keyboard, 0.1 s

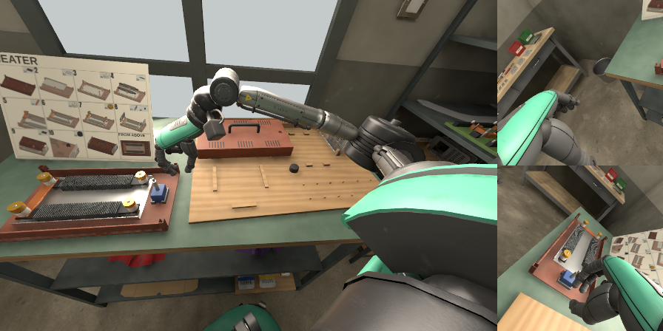R -136 318 300, -2 100 0, -99 -2 -12, 17, tips 15 31 124, 24 63 125, 7 63 125, -10 40 66, -21 40 59. L -525 278 -77, 0 100 -1, 92 -1 -40, 96, tips 15 12 123, 21 -106 124, 4 -106 125, -13 -107 122, -28 -104 102. Base. Head -35 37. Camera 445, 6 70 71, 100 -9 0

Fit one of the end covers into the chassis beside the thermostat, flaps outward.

B -7 -12 0.0
